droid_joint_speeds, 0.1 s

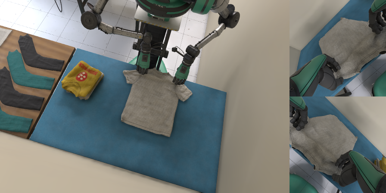R joints 44 32 -95 124 6 -87 89, 279 3 32, -7 0 -100, 99 11 -7, 26, tips 15 27 124, 21 67 126, 4 69 127, -13 68 122, -28 67 109. L joints -33 44 -8 136 12 -59 30, 287 216 32, -6 2 -100, -98 16 7, 25, tips 15 -27 124, 21 -67 125, 4 -66 125, -13 -66 122, -29 -69 109. Torso joints 336. Base. Camera 854 52 1031, -36 0 -93, -25 96 9

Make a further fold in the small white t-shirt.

[0.00, -0.04, 0.02, -0.02, 0.09, -0.04, -0.03, 0.69, -0.001, 0.011, 0.002, 0.000, 0.000, 0.000, 0.000, 0.000, 0.000, 0.000, 0.000, 0.000, 0.005, 0.013, 0.005, -0.03, 0.00, 0.01, 0.01, -0.01, 0.02, 0.00, 0.68, 0.000, 0.000, 0.000, -0.005, 0.010, 0.001, 0.000, 0.000, 0.000, 0.000, 0.000, 0.000, 0.000, 0.000, 0.000, 0.000, 0.000, 0.000, 0.00]
